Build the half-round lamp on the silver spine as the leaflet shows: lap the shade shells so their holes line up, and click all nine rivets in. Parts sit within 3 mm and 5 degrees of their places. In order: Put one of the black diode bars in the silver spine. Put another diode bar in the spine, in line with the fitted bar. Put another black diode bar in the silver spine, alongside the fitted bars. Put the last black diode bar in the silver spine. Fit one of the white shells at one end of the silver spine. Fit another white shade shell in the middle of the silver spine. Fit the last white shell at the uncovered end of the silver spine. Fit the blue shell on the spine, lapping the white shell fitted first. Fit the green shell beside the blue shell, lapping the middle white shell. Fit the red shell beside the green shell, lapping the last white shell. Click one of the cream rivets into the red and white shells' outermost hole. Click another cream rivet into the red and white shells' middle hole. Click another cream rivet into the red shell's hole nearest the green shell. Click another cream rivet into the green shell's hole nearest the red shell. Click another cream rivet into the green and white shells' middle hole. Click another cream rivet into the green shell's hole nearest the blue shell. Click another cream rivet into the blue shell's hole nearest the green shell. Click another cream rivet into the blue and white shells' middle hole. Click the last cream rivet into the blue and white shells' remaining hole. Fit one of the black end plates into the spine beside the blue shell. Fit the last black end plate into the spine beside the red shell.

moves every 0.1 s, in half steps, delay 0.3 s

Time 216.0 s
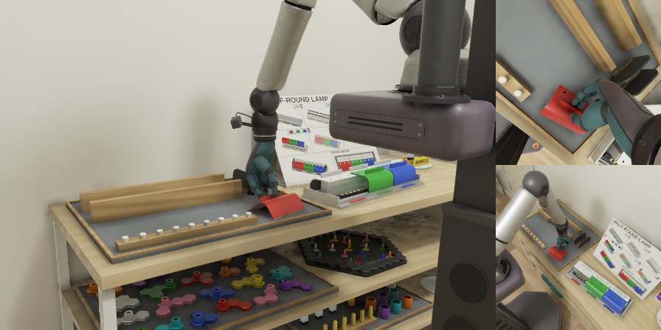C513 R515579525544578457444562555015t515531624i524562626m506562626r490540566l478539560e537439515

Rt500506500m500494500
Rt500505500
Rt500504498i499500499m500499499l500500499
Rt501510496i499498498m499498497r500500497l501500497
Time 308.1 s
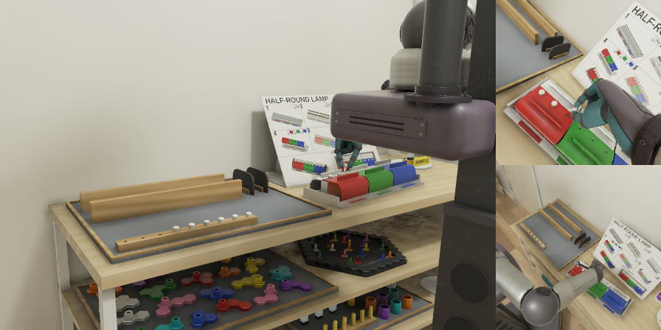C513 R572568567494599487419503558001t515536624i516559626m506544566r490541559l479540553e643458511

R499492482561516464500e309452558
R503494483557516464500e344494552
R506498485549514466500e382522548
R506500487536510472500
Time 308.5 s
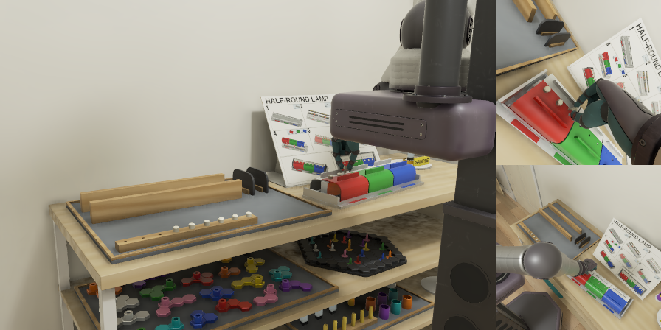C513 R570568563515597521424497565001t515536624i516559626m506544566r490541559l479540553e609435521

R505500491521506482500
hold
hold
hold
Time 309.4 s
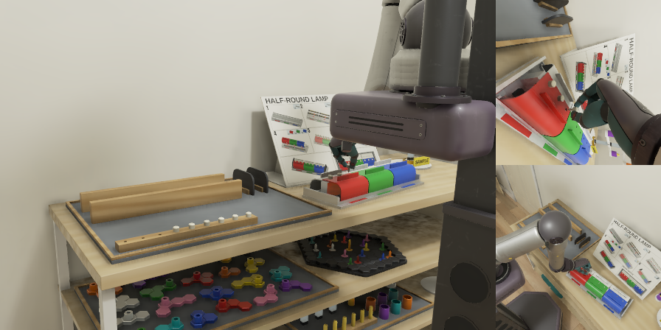C513 R572567562535582545428493569001t515536624i516559626m506544566r490541559l479540553e594439528

R500504498502500498500
R500510498t502507498r499501499l500501499
R499514496501500496500
R500514498
R502514498
R502514498
R502514498t500505498
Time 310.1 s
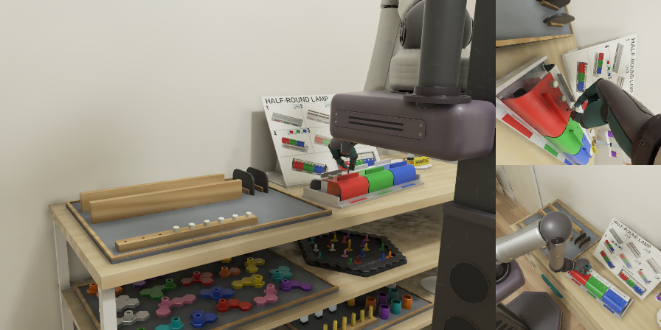C513 R572569562536581545428493569001t516536624i516559626m506544566r490542558l478541553e592441530

hold
Rt498499502i499500502m500499509r500498508l501498507
Rt499499502
Rt499501501i500497500
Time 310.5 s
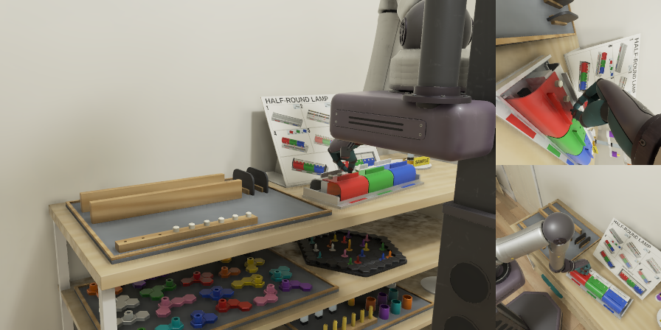C513 R572571562537581545428494569000t517541623i517554624m506544566r490542558l478541553e592443531

hold
R500486498t500506498i501492497m500501498r500501499l500500499
R500468498t500507498i501492498m500500497r500500497l500500497
R500452498t501504499i501495499m500500497
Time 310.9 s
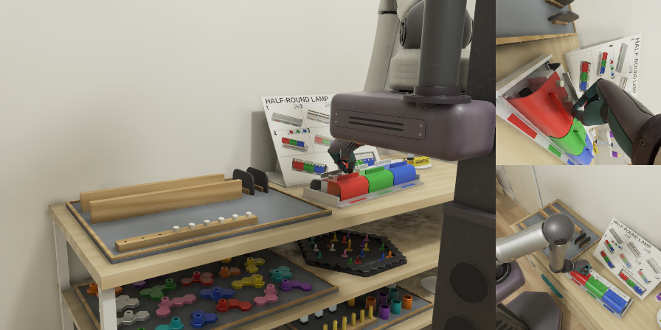C513 R572571562537581546428494569000t515540625i516554626m506543574r490540565l479539559e592444531

R502444498m500500497r500500497l501500497
R502454498t501505498i501495498m500500497r500501498l500501498
R502470498t500505498r500501498
Rm500500498
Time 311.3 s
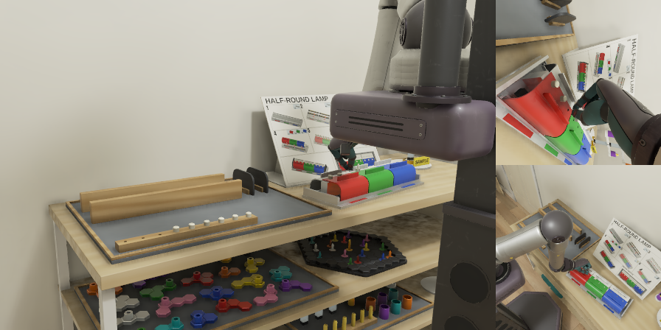C513 R572567562537581546428494569000t515541624i517552626m506543571r490540563l479539557e591437527

hold
hold
Ri501496499
B500496500
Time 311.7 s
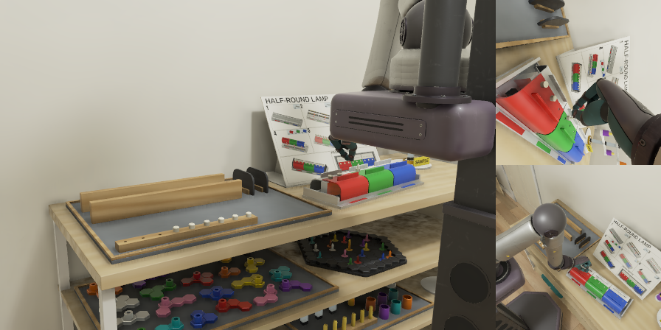C513 R572562562537581546428494569000t515541624i517552625m507544568r490541561l478540555e591433525

Rt501504499 B500485500
Rt500504499 B500472500
B500460500
B499450500
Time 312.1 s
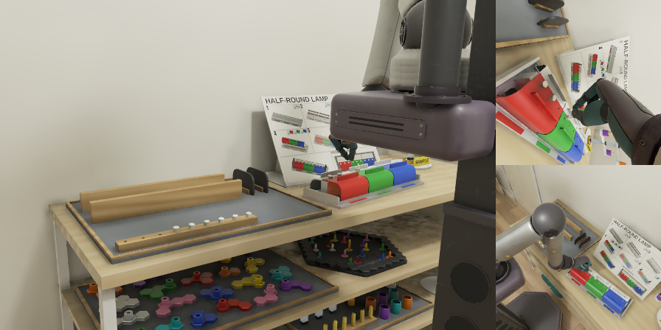C513 R573561563537581546428494569000t515541624i517552626m507544568r490541561l478540555e593433526

B499443501
B500439501
B500438501
Rt500504498 B500441500
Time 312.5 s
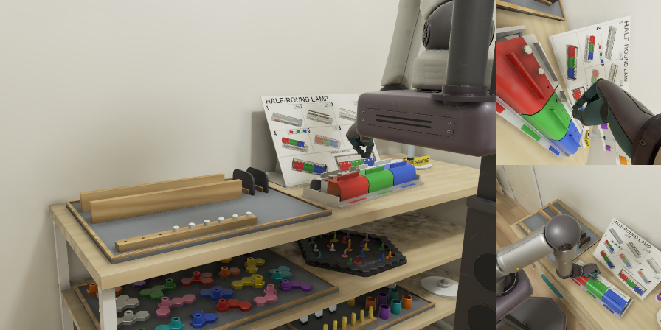C513 R588562572537581546428494569000t515541624i517552626m507544568r490541561l478540555e605433534

B500446500
Ri500496499 B500454500
B499463501
B499475500
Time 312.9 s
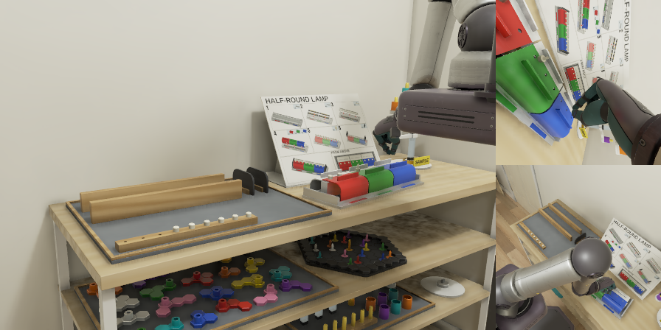C513 R611562587536581546428494569000t515541624i517552626m507544568r490541561l478540555e628433548

R497498496t501504499 B500488500
Ri501497499
hold
hold
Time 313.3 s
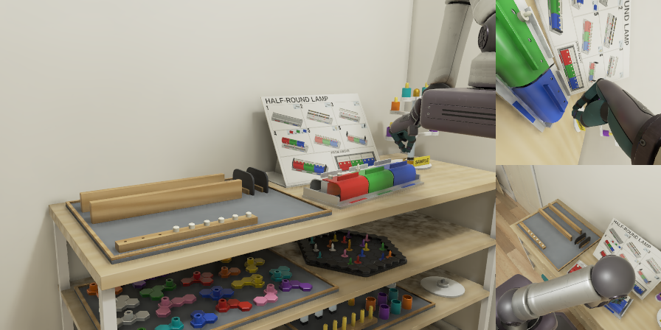C513 R624562595536581546428494569000t515540624i517551626m507544568r490541561l478540555e643433558

hold
Rt500504498i500499499m500500501
Rr500500501l501500501
Rt500504499m500500502
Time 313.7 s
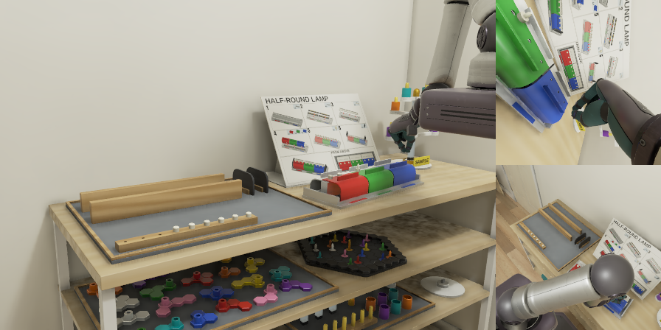C513 R622562595537581546428494569000t515539624i518550625m507544568r490541561l478540555e642433558

Rt500505499m500500501
Rt500506498
Rt500505498i500501500
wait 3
R489498494491492506500
R478498487480482511500t500499499i499506501m500500501r500500501l500499501
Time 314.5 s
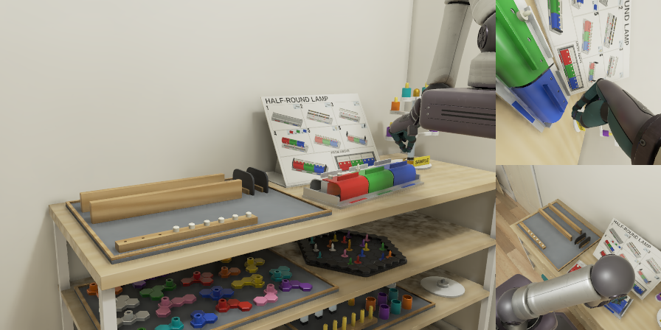C513 R623562595537581546428494569000t515538624i518549625m506544570r490541562l479540556e642433558

R465496482468470517500t500492500i499514502m500500503r500500502l500500502
R458494477459462521500t500488500i498519502m500500505r500499503l500500502
R453496473453458522500t500490500i498516500r500500502l500500502
R453496473449456523500t500495500i499508498r500500502
R451498474449456523500t500499500i499502499
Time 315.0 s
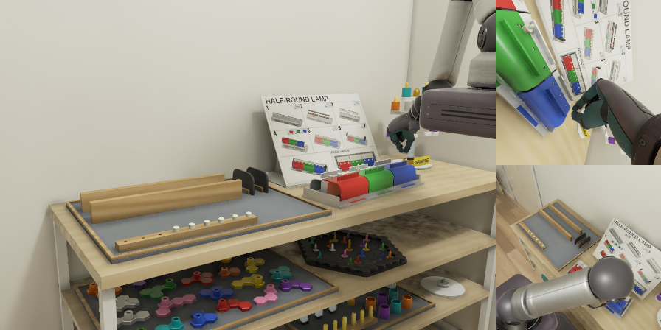C513 R619562594529587541423496564000t514536623i517552626m506543571r490541563l479540557e646431555

R454496477451458522500t500501501l500499501
R455492483450458518500e693670476
R455490485450458516500e640678491
R449490484447458513500t500501500
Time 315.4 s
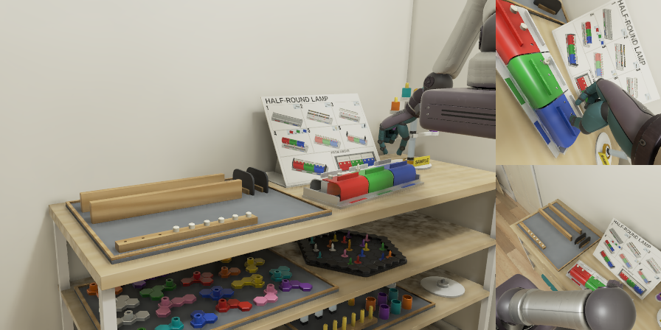C513 R608563587507598516409500541013t515527624i515566626m507544575r490540566l478540559e674438549

R442492479445458509500
R439496476444456503500
R437498472443456501500
R437500472443456497500t501501500
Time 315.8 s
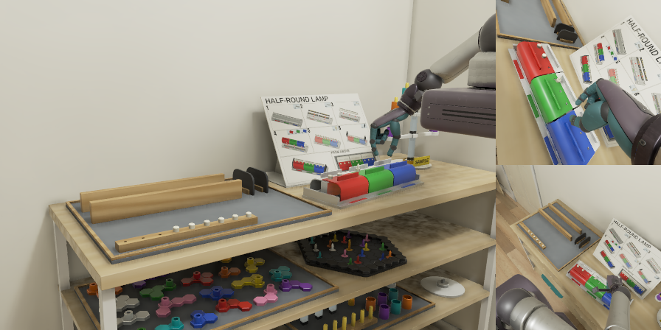C513 R601562584499599489402501519012t514528625i515566626m507544575r490540566l478539560e690463550

R437502472444456495500
R439506474446456495500
R443514473449460496500
R456528477459468497500
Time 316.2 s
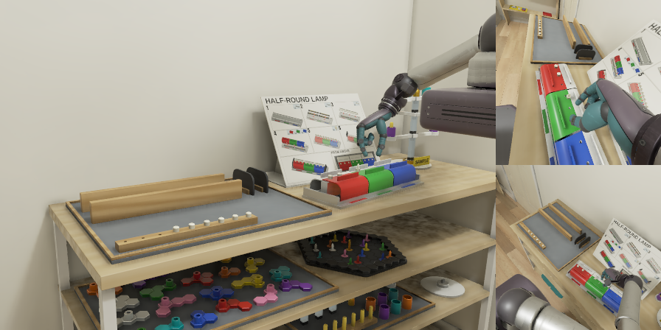C513 R591562579505591459400503494012t515528624i515566626m507544575r490540566l478539560e677476562

R469538483471478497500
R484532490
R493520495494494499500
hold
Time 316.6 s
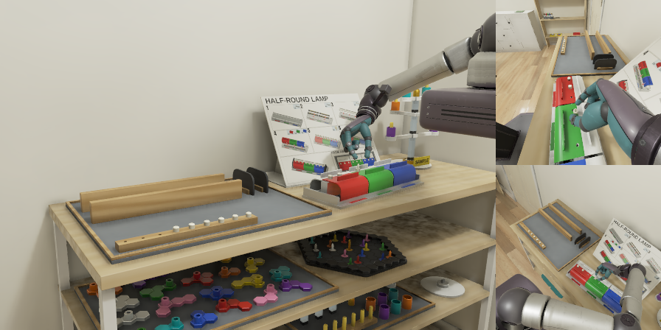C513 R582564575517577439404501473011t515529624i515566626m507544575r490540566l478539560e661487570

hold
hold
hold
hold
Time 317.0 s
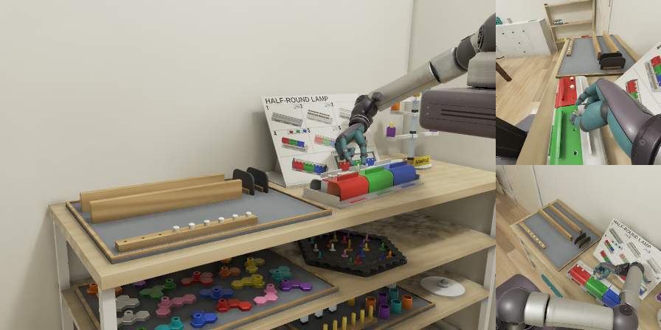C513 R581568574520574436405500469011t515529624i515566626m507544575r490540566l478539560e658490571

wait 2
R502510498e498514500
R501520496e500518498
R501524496e494522501
R499522496e492518501
R500516498e492510501
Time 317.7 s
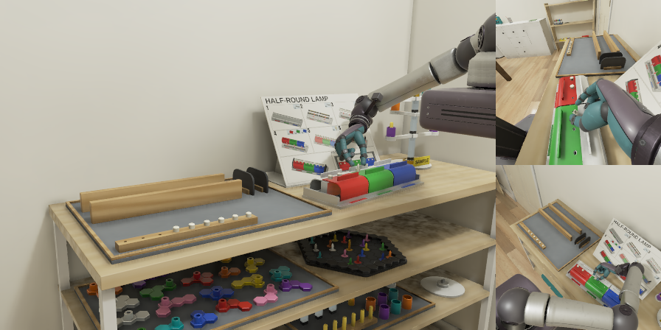C513 R581569574520574436405500469011t515529624i515566626m507544575r490540566l478539560e657491571

Re496508501
hold
Rt499500500
Rt498500500
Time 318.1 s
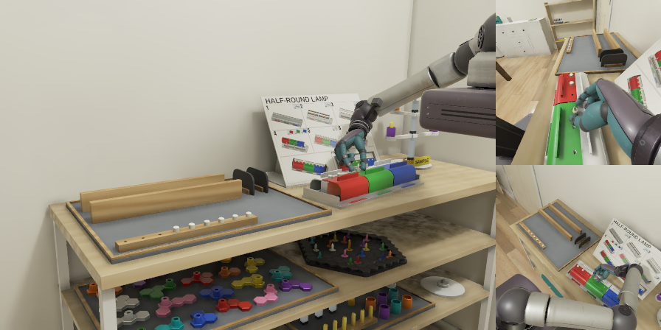C513 R581572574520574436405500469011t516529624i515566626m507544575r490540566l478539560e657493571

hold
Rt498505500i501494500
hold
Rt498505500i500494500
Rt498505500i500493500
Rt498505500i500492500
